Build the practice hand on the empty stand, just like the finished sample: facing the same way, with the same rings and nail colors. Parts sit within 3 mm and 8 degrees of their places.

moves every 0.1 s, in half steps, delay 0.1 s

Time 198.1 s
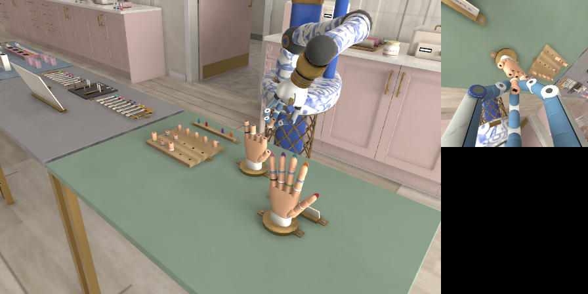C529 R547604470465588532436452560012t500485646i514508646m490506645e610546520

R530550488507502507500
R510562501506500506500
R494562513t500513494i482487488m512496494e511540495
R483556518t501510495i485489490m509497496e512528500
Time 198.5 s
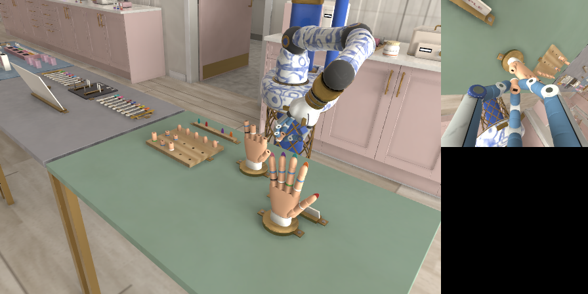C529 R550618470461584537439446558012t500485646i515507647m491507645e612555519

R485540517500500500500t501510495i484489490
R489524512t501511495i482488489m510496495
R493512504t501510495i483489489m509496495
Rt501510495
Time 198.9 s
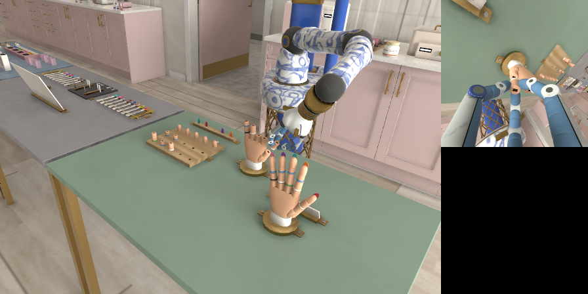C529 R548623472461584537439446558013t500485646i515507646m491507646e613558519

Rt501510495i482489489
hold
hold
Rt501510495m508496496
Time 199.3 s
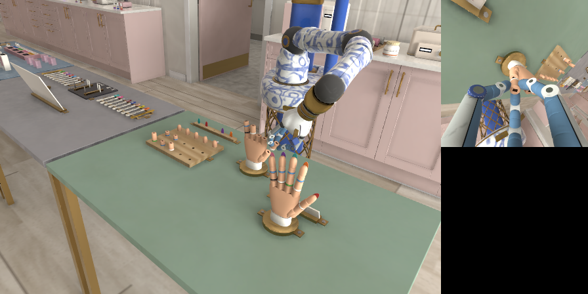C529 R548623472461584537439446558013t500485646i515507646m491507646e613558519

hold
hold
R499502503498504504500
R499504506493512507500
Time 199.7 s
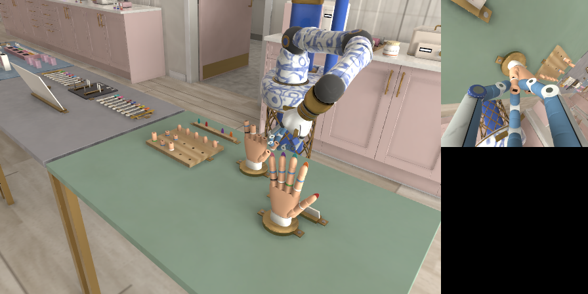C529 R548623472460584537440446559013t500485646i515507646m490507646e613558519

R500506507490516511500t501510495i481489488m508496496
R501506509488518515500t501510495
R501506509488520515500t501510495
R500506507491514508500t501511495m508496496
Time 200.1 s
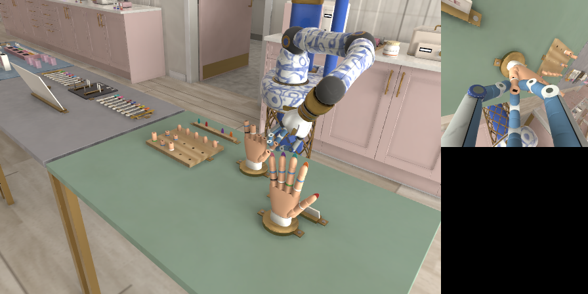C529 R548624474457583535454446571013t500485646i514508646m489506646e617560520

R498508504497506502500t501511495
R497506502t501511495
R497506502t501511495m509497496
R498506504t501511495i483487488
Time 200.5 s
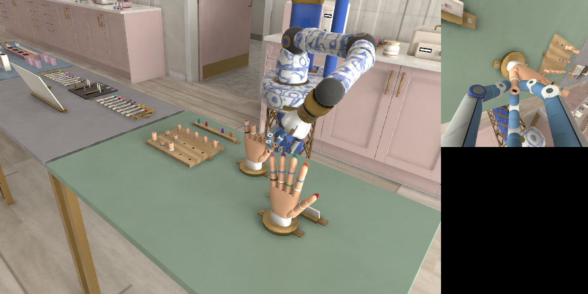C529 R547626475457583535456447573013t500485646i513509646m489506646e617561520

R498504504t501511495m509498496
R497504502t501511495
R497504502t501511495
R496506505t501512494i482486488m511497495
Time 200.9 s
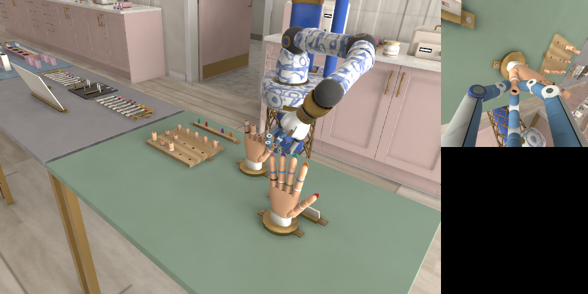C529 R547627475457583535456447573013t500485646i513508645m489506646e617561520

R500500500t501514493i481485487m514495493
Rt501515492m515495492
Rt501515492i481485486
Rt501515492
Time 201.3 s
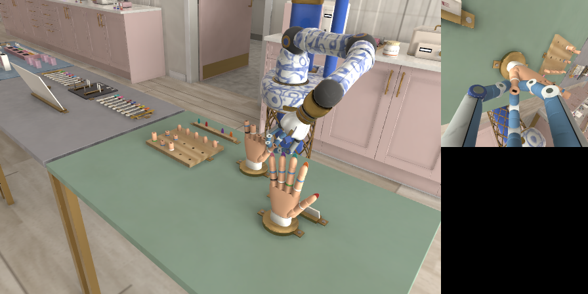C529 R547627475457583535456447573012t500485646i513508646m489506646e617561520

Rt501514493i481485487
Rt501514493
Rt501512494i484487489m510497495
R500496500t501511495i486488491m508499497
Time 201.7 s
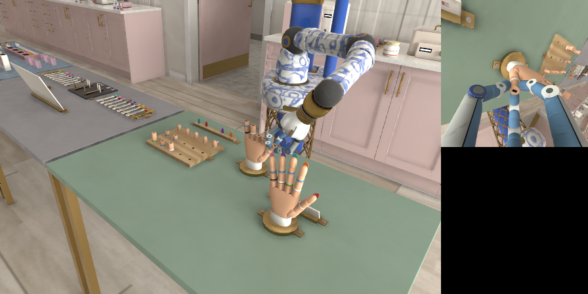C529 R547627475457583535456447573012t500485646i513508646m489506646e617561520

R502494499502500496500t501511495i485487490
R501496497508496490500t501511495i483486488m509498496
R499498498512494485500
R497500499507496488500
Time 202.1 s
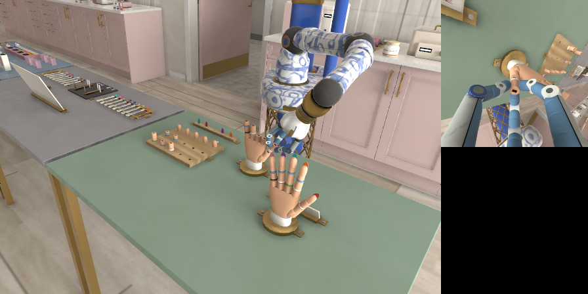C529 R547626475462584539451446569013t500485646i513508646m489506646e613560519

R498502501
R499504503
R497504502
R497506502
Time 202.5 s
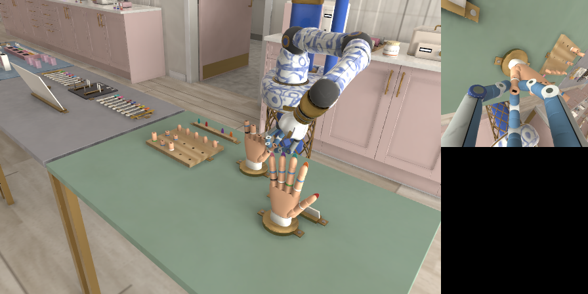C529 R547626475463585539450447568013t500485646i513508646m489506646e613559518

R496508505t501513494i482485488m511497495
R500498500t501515492i481484486m514495492
Rt501515492i482485487
Rt501515492
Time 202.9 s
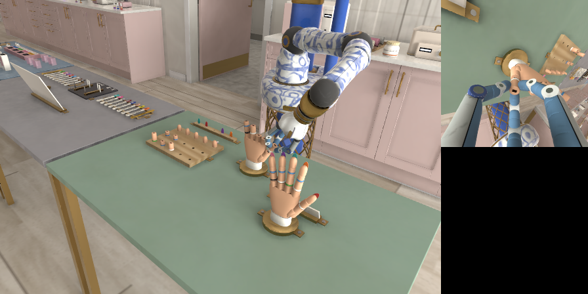C529 R547626475463585539450447568012t500485646i514507646m490506646e612559518

Rt501515492m513495493
R500500500t501515492
Rt501515492
R502498499t501511495i486488491m508498497
R505490497t501511495
R507484493t501511495i485487490
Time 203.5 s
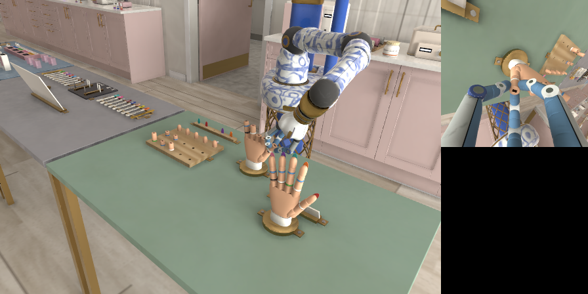C529 R548625474463585539450447568013t500485646i514507646m489507646e613559518

R507484493t501511494i483487488
R506486494t501511494
R503492498t501511495
Rt501511495i483487489
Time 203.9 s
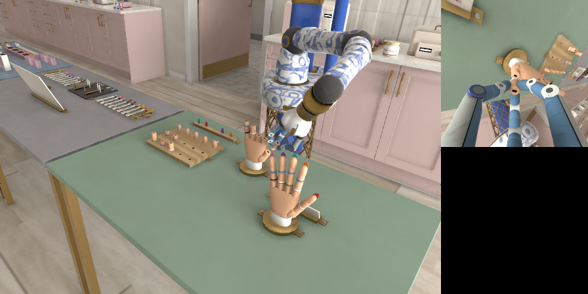C529 R549623473463585539450447568013t500485646i514507646m489507646e612558518

hold
R500500500
Rt501511495
Rt501511495
Rt501511495
Rt501511494m508497496
Rt501511494
Rt501511495i483488489
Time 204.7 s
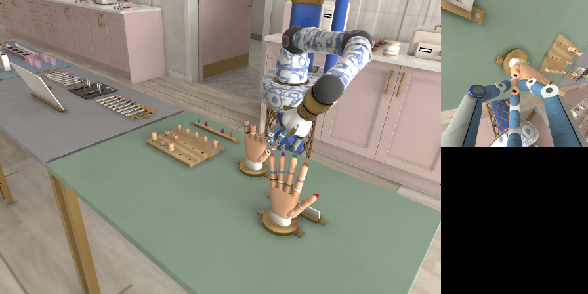C529 R549623473463584539450447568013t500485646i514507646m489507646e612558518

R498502501t501511495
R497504502498502501500t501511495
R495506503498506501500t501512495
R493508504497508502500t501512495
